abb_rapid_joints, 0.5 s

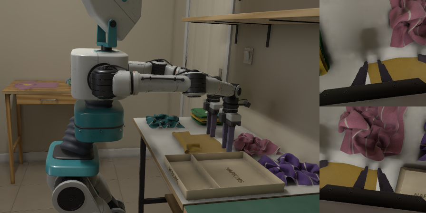R joints 90 3 -107 45 -78 78 -139, 599 -65 13, 0 0 -100, -1 -100 0, 36. L joints 87 15 -98 52 93 -81 36, 603 135 13, 0 -1 -100, -1 -100 1, 37. Torso joints 306. Base. Camera -30 -1318 513, 23 94 -23, 97 -23 5
T_ROB_R: MoveAbsJ [90.5,3.4,-106.9,45.0,-77.7,78.4,-139.2], vmax, fine, tool0;
T_ROB_R: g_MoveTo 35.6;
T_ROB_L: MoveAbsJ [87.3,14.7,-97.6,52.0,93.3,-81.4,36.4], vmax, fine, tool0;
T_ROB_L: g_MoveTo 36.6;
Set_torso [306.0];
Set_base [0.0,0.0,0.0];

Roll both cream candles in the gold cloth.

T_ROB_R: MoveAbsJ [89.9,3.3,-107.0,44.7,-77.9,77.9,-139.4], vmax, fine, tool0;
T_ROB_R: g_MoveTo 30.7;
T_ROB_L: MoveAbsJ [86.8,14.4,-97.8,51.6,92.9,-81.0,36.4], vmax, fine, tool0;
T_ROB_L: g_MoveTo 31.1;
